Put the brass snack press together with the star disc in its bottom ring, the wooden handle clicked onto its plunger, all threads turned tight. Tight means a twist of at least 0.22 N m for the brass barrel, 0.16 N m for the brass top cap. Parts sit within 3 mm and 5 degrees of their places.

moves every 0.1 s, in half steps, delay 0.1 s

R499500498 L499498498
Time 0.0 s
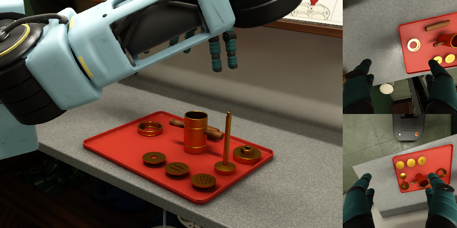C524 R512562443500600500441500581112t519434631i519566631m481566631r481434631e519519367 L470577527500600500559500419112t519566631i519434631m481434631r481566631e395534530

B501500506
B502502520
L497500499 B504504537
B505505551
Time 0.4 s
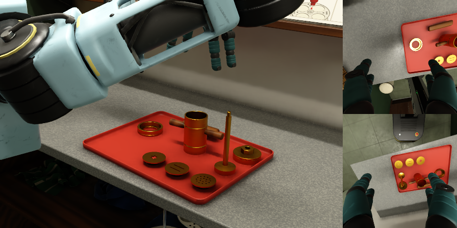C524 R512562447500600500438500579112t519434631i519566631m481566631r481434631e520519371 L466577530500600500562500421112t519566631i519434631m481434631r481566631e392534530

R495498504 B506505559
B506505560
B506505553
B504504539
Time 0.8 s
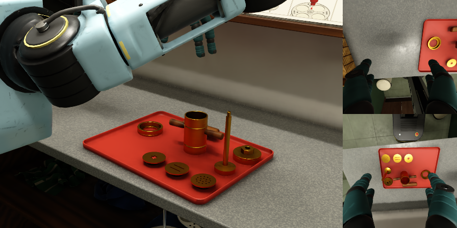C524 R503562469500600499426500567112t519434631i519566631m481566631r481434631e525519393 L444577542500600500574500433112t519566631i519434631m481434631r481566631e372534529

B502502521
hold
hold
hold
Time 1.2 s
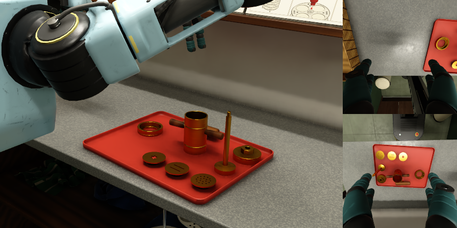C524 R499562475500600499422500563112t519434631i519566631m481566631r481434631e525519404 L436577545500600500578500437112t519566631i519434631m481434631r481566631e362534527

hold
hold
hold
hold
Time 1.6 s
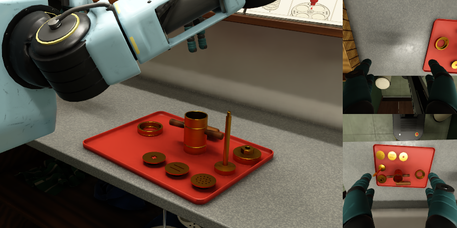C524 R500562474500600500422500563112t519434631i519566631m481566631r481434631e525519403 L437577545500600500578500437112t519566631i519434631m481434631r481566631e363534527

hold
R497512497500494500500t500507500i500493500m500493500r500507500
R494530496500486500500t500512500i500488500m500488500r500512500
R490560495500470500500t500511500
R486588494500454500500t500511499i500489499m500489499r500511499
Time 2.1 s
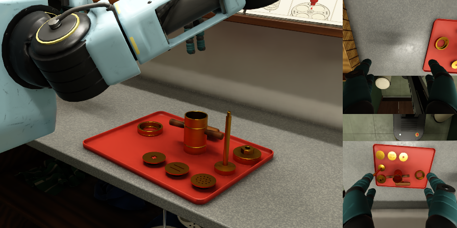C524 R499564474500600500420500561104t519440632i519560632m481560632r481440632e526520404 L437577545500600500578500437112t519566631i519434631m481434631r481566631e363534528

R481614493500440500500t500511500i500489500m500489500r500511500e516546505
R477632493500432500500t500511500i500489500m500489500r500511500e516552510
R474642492500426500500t500502500i500494500m500494500r500506500e514554512
R472644490503424501500t500510500i500484500m500484500r500516500e513560515
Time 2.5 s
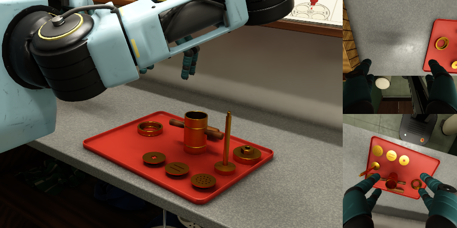C524 R497580474500600499406501534077t519454631i519547631m481547631r481453631e528527404 L437577545500600500578500437112t519566631i519434631m481434631r481566631e363534527

R474644490503424501500t500504500i500496500m500496500r500504500e510562518
R474640492503428501500t500505500i500497500m500497500r500503500e507562521
R479626492500438500500e503554522
R483608493500452500500e500548521
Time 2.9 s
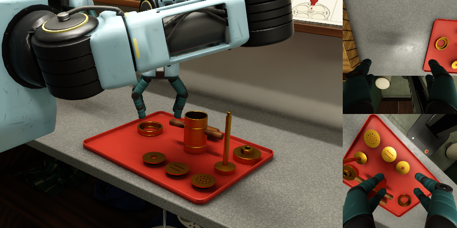C524 R493604473500600500400500492063t519460631i519539631m481539631r481461631e530537407 L437577545500600500578500437112t519566631i519434631m481434631r481566631e363534528

R490580495502470499500e499534515
R494554496
R497530497502494499500
hold
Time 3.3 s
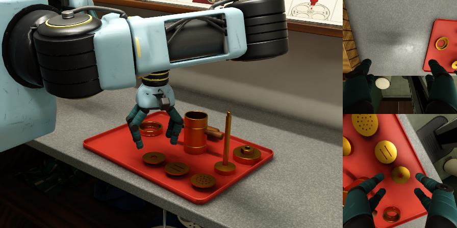C524 R491620472500600500404500471063t519461631i519540631m481540631r481460631e530543410 L437577545500600500578500437112t519566631i519434631m481434631r481566631e363534528

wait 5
R499498496
hold
hold
hold
hold
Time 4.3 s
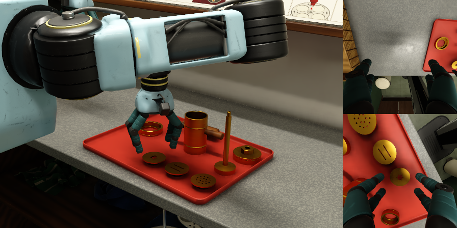C524 R490621472500600500405500470063t519461631i519540631m481540631r481460631e530544410 L437577545500600500578500437112t519566631i519434631m481434631r481566631e363534528

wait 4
R499508496t500505500i500496500m500496500r500504500
R498518494i500495500m500495500r500505500
R499530496
R499536498t500504499i500495499m500495499r500505499
R499532498t500511498i500483497m500483497r500517497
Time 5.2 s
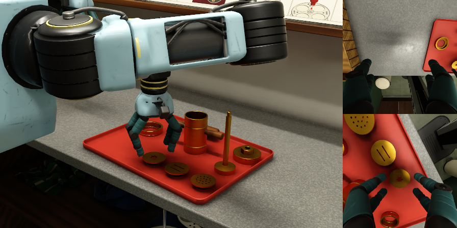C524 R490624471500600500405500470055t519465631i519536631m481536631r481464631e530545411 L437577545500600500578500437112t519566631i519434631m481434631r481566631e363534528

R499524498t500501500i500499500m500499500r500501500
Rt500497500
Rt500494501
hold
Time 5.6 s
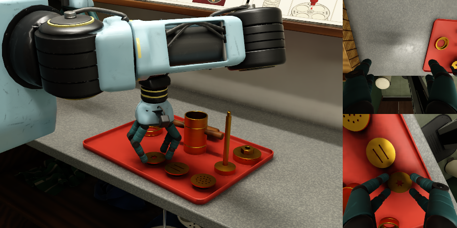C524 R490628472500600500405500470045t519469631i519530631m481530631r481470631e530547411 L437577545500600500578500437112t519566631i519434631m481434631r481566631e363534528

hold
hold
R499500498t500506500i500494500m500494500r500506500
Rt500512500i500488500m500488500r500512500
Rt500512500i500488500m500488500r500512500
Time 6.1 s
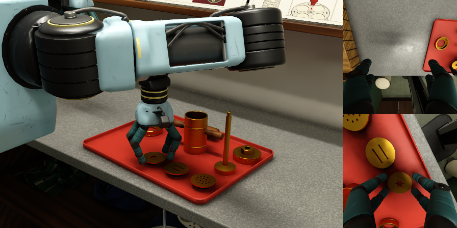C524 R490628472500600500405500470047t519468631i519532631m481532631r481468631e530547411 L437577545500600500578500437112t519566631i519434631m481434631r481566631e363534527

Rt500505499i500492498m500492498r500508498
Rt500503499i500493498m500492498r500507498
Rt500506498i500489497m500489497r500511497
Rt500507499i500490498m500490498r500511498
Rt500507498i500489497m500489497r500512497
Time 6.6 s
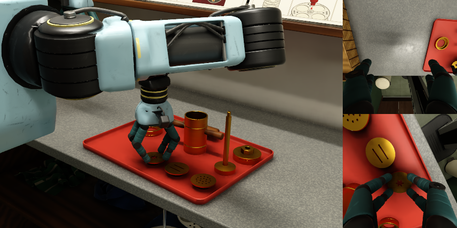C524 R490628472500600500405500470028t519478630i519522630m481522630r481477630e530547411 L437577545500600500578500437112t519566631i519434631m481434631r481566631e363534527

Rt500507498i500488496m500488496r500513496
Rt500508498i500486496m500486496r500515496
Rt500509497i500485495m500485495r500516495
Rt500510497i500484494m500483494r500517494
Rt500511497i500482494m500482494r500519494
R499494498i500481493m500481493r500520493
R499480498t499512496i500480493m500480493r500521492
R499462511500496500500t499513496i500479492m500478492r500522492
R497444530500490500500t499514495i500477491m500477491r500524491
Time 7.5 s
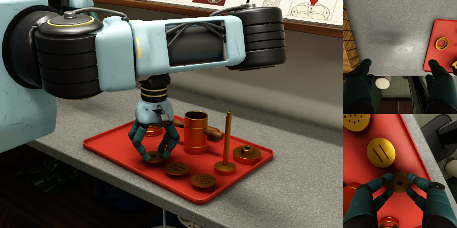C524 R490627472500600500405500470027t519479630i519522630m481522631r481478631e530547411 L437577545500600500578500437112t519566631i519434631m481434631r481566631e363534527

R494442565500482500500i500476491m500476491r500525490
R490454600500472500500t499515495m500476490
R489468628500466500500i500475489m500474489r500526489e448494599
R488476640500462500500t499517494i500473488m500472488r500528488
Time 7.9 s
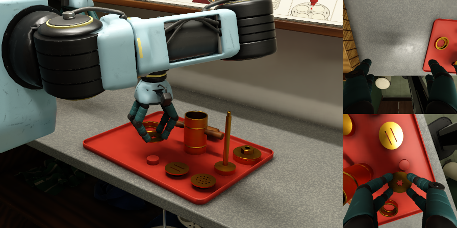C524 R489618483500600499409500460027t519479630i519522631m481522631r481478631e527544417 L437577545500600500578500437112t519566631i519434631m481434631r481566631e363534527

R488480640503462501500t499518493i500471487m500471487r500529487
R488482634503462501500t499519493i500470486m500470486r500531486
R490496612504468501500t499519492i500469485m500469485r500532485
R491518583504476499500
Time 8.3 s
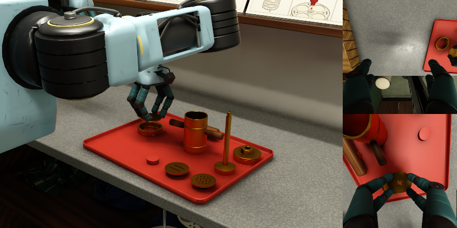C524 R487615506499600499419498441027t519479630i519522631m481522631r481478631e516546434 L437577545500600500578500437112t519566631i519434631m481434631r481566631e363534527

R496536552504484499500
R498540526
R501532508
R500520500
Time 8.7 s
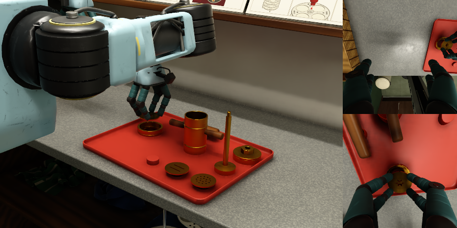C524 R486620515499600499425499434027t519479630i519522631m481522631r481478631e506550442 L436577545500600500578500437112t519566631i519434631m481434631r481566631e363534527

Rt499514495i500477490m500476490r500524490
Ri500478491m500477491r500523491
hold
hold
hold
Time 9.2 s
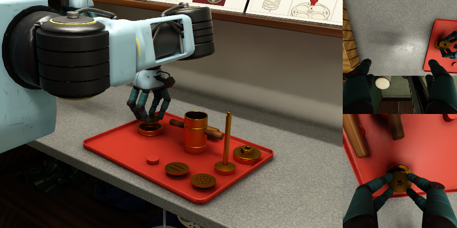C524 R486622515500600500425500434027t519479630i519522631m481522631r481478631e506552442 L436577545500600500578500437112t519566631i519434631m481434631r481566631e363534527

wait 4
R503508497
R504518499
R504526499
R501526497e491508505
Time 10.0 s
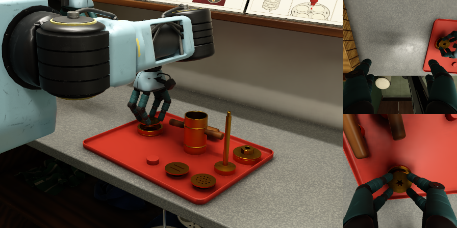C524 R486624515500600500425500434027t519479630i519522631m481522631r481478631e506552443 L436577545500600500578500437112t519566631i519434631m481434631r481566631e363534527

Re495506504
hold
hold
hold
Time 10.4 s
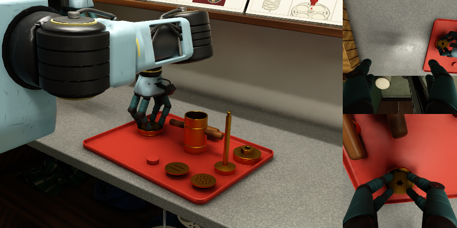C524 R486627515500600500425500434027t519479630i519522631m481522631r481478631e505554443 L436577545500600500578500437112t519566631i519434631m481434631r481566631e363534527

hold
Rt499513496m500478492
Rt499504499i500488496m500488496r500513496
Rt499488502i500509501m500508501r500492501
Rt499476501i500523501m500523501r500478501
Rt500474500i500527500m500527500r500474500
Rt500484499i500520499m500520499r500480499
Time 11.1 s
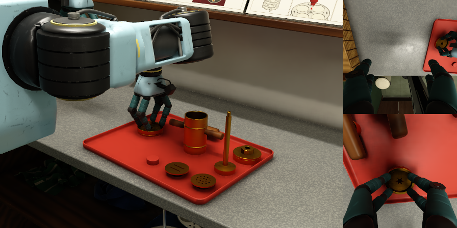C524 R486627515500600500425500434042t518469632i519527631m481527631r481472632e505554443 L436577545500600500578500437112t519566631i519434631m481434631r481566631e363535527

Ri500509499m500510499r500491499
Rm500503500
hold
hold
hold
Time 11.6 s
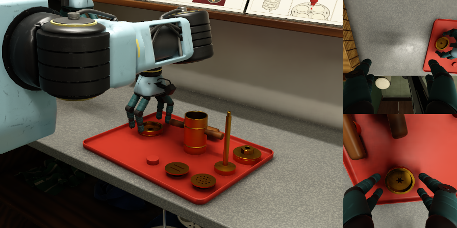C524 R486627515500600500425500434077t519453631i519546631m481547631r481454631e505554443 L436577545500600500578500437112t519566631i519434631m481434631r481566631e363535527

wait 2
R501486497
R503470495500502500500
R510440486500508500500
R523418474500518500500
R547410451500536500500e552448454
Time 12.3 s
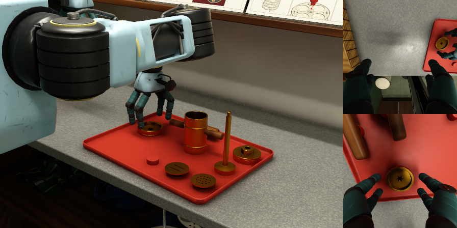C524 R487623515500600500424500435077t519453631i519546631m481547631r481454631e507552442 L436577545500600500578500437112t519566631i519434631m481434631r481566631e363535527

R570418429500554500500e566446432
R588430413500566500500e572454418
R593438405498572501500e569460406
R592446407498572501500e559466408
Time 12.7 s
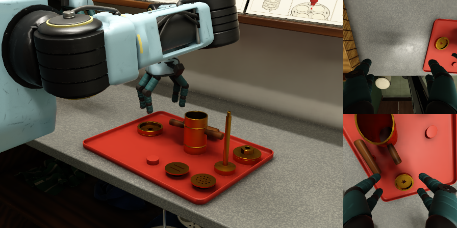C524 R497609506500600501410501456077t519453631i519546631m481547631r481454631e517543432 L436577545500600500578500437112t519566631i519434631m481434631r481566631e363534528

R586454414498566501500
R570468429498554501500
R554484445498542501500
R533504464
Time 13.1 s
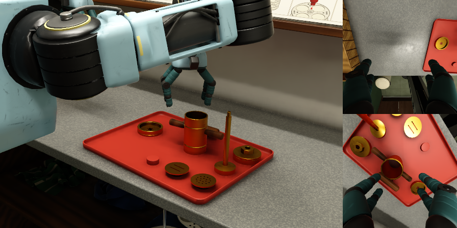C524 R511602493500600501400500492077t519453631i519546631m481547631r481454631e526538417 L437577545500600500578500437112t519566631i519434631m481434631r481566631e363534527

R517518482498514501500
R506518492
hold
hold
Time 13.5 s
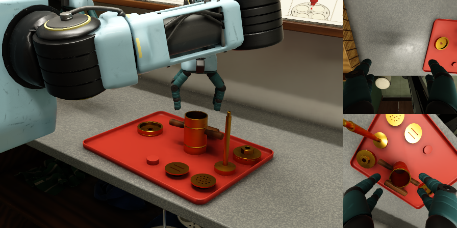C524 R515603489500600500400500503077t519453631i519546631m481547631r481454631e528539413 L437577545500600500578500437112t519566631i519434631m481434631r481566631e363534527

hold
hold
R497512499t500506500i500495500m500495500r500505500
R497526499499500498500
R497540499i500495500
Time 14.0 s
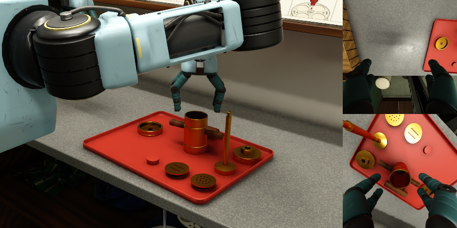C524 R515604489500600500400500504075t519454631i519546631m481546631r481454631e528539413 L437577545500600500578500437112t519566631i519434631m481434631r481566631e363534527

R499546498t500505500i500495500m500496500r500505500
R499542498t500505500i500495500m500495500r500505500
R501532496t500505500i500495500r500505500
R499518498t500505500i500495500m500495500r500505500
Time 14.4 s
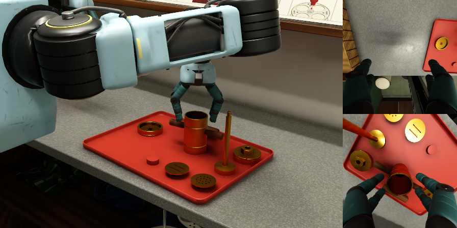C524 R515611489500600499400500504062t519461631i519540631m481541631r481460631e528542414 L437577545500600500578500437112t519566631i519434631m481434631r481566631e363534527

R499508498t500505500i500495500m500495500r500505500
R499502498t500505500i500495500m500495500r500505500
Rt500505500i500495500m500495500r500505500
Rt500505500i500495500m500495500r500505500
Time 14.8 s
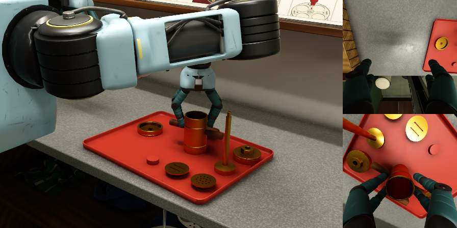C524 R515614489500600499400501504051t519467631i519534631m481535631r481465631e528543415 L437577545500600500578500437112t519566631i519434631m481434631r481566631e363534528

Rt500505500i500495500m500495500r500505500
Rt500505500i500495500m500495500r500505500
Rt500499500i500499500m500498500r500505500
Rt500507499i500489498m500489498r500511498
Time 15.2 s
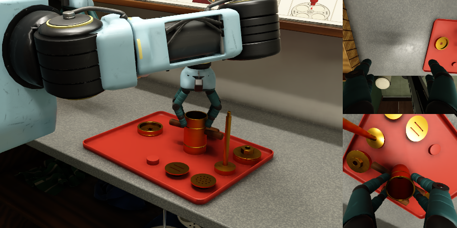C524 R515614489500600500400500504042t519472631i519530631m481531631r481470631e528544415 L437577545500600500578500437112t519566631i519434631m481434631r481566631e363534527

Rt500522493i500467488m500466488r500532488
Rt500535484i500451472m500450472r500548472
Rt500534483i500451470m500449469r500550469
Rt499530486i500455474m500453473r500546473
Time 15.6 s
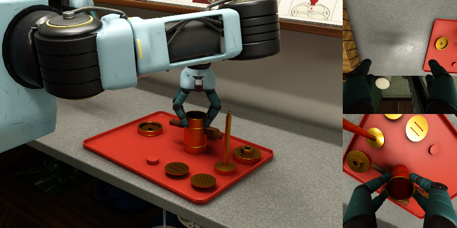C524 R515614489500600500400500504035t519476630i519527631m481529631r481473631e528544415 L437577545500600500578500437112t519566631i519434631m481434631r481566631e363534528

Rt499528487r500546473
R497492499500498500500t499528487i500455473m500451471r500548471
R497480499500496500500t499529486i500454472m500450470
R489468510502480499500t498531485i500452469m500449467r500550467e494482508
R473462526504454499500t498532484i500450467m500447465r500552465e487482525
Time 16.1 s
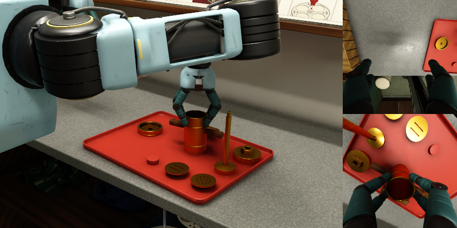C524 R515613489500600499400500503033t520477629i519526630m481529631r481473631e528543415 L437577545500600500578500437112t519566631i519434631m481434631r481566631e363534528

R453462544506422500500e481488538
R437468560509396501500m500448466r500551466e473500555
R426474570509378503500e467504561
R423476575510370505500e459508570
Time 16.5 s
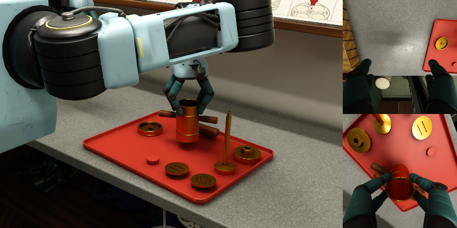C524 R509607495500600502406501467033t520477629i519526630m481529631r481473631e526541419 L437577545500600500578500437112t519566631i519434631m481434631r481566631e363534527

R421478576509368508500e452512572
R425478574507370508500e443516577
R431484566505382509500e439516572
R444494554505404509500e443518565
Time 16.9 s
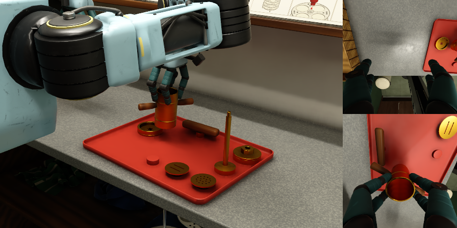C524 R496604507493600504452500412033t520477629i519526630m481529631r481473631e518543431 L437577545500600500578500437112t519566631i519434631m481434631r481566631e363534527

R459508536502432506500e453516544
R477518520503460503500
R490518507
hold
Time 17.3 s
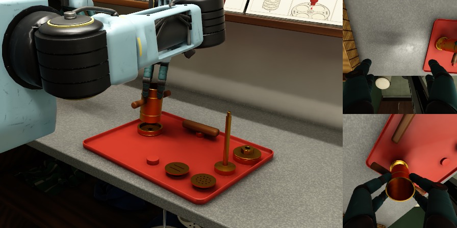C524 R488605515488599500496500400033t520477629i519526630m481529631r481473631e510545439 L436577545500600500578500437112t519566631i519434631m481434631r481566631e363534527

R499504496
hold
hold
hold
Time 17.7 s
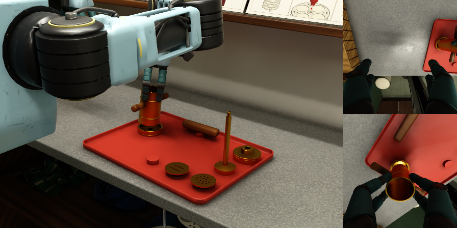C524 R488607515488599501499500400033t520477629i519526630m481529631r481473631e510546440 L437577545500600500578500437112t519566631i519434631m481434631r481566631e363534527

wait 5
R501508497
R502518499498500501500
R502520499
R501514497
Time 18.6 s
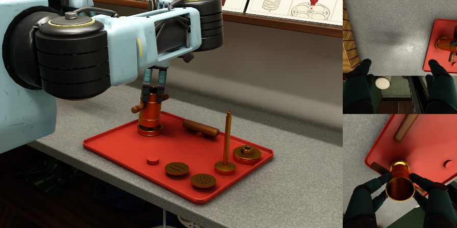C524 R488608516488599501498500400033t520477629i519526630m481529631r481473631e509547440 L436577545500600500578500437112t519566631i519434631m481434631r481566631e363534527

R505506496499500498500t498531485i501451467m501448465r501551465
R507500496501500496500
R501500496500500487500
R489502497500500481500
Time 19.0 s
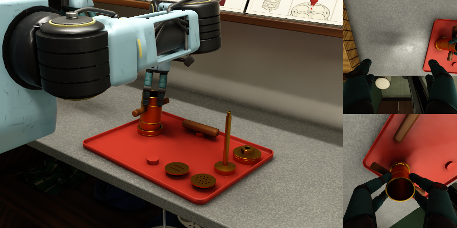C524 R489610516489599500498499400033t519477629i519526630m481529631r481473631e509548440 L436577545500600500578500437112t519566631i519434631m481434631r481566631e363534527

R484504497500500481500t499531485i501451467m501448465r501551465
R487506498500500485500i501451467m501448465r501551465
Ri501451467m501448465r501551465
Ri501451467m501448465r501551465
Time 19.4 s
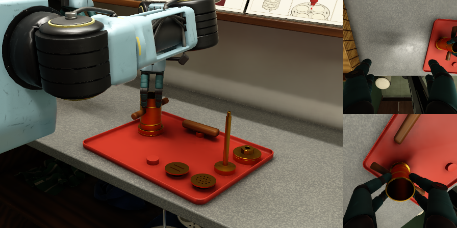C524 R487611516498600500498500400033t519477629i519526630m481529631r481473631e507547442 L436577545500600500578500437112t519566631i519434631m481434631r481566631e363534527

Ri501451467m501448465r501551465
Ri501451467m501448465r501551465
Ri501451467m501448465r501551465
Ri501451467m501448465r501551465
R499502496502512499500i502451467m501448465r501551465
R499506498502532499500i502451467m502448465r502551465
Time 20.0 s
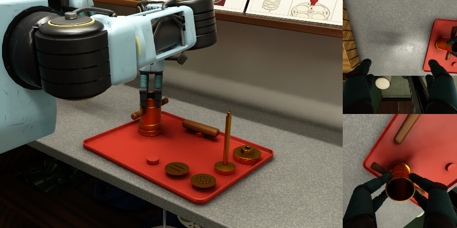C524 R487611516499600500498500400033t520477629i519526630m481529631r481473631e507547442 L437577545500600500578500437112t519566631i519434631m481434631r481566631e363534527

R499508498500566500500i502451467m502448465r502551465
R499508498500602500500i502451467m502448465r502551465e495498504
R499508498500630500500i502451467m502448465r502551465e497498503
R499508498499646498500i502451467m502448465r502551465e495496504
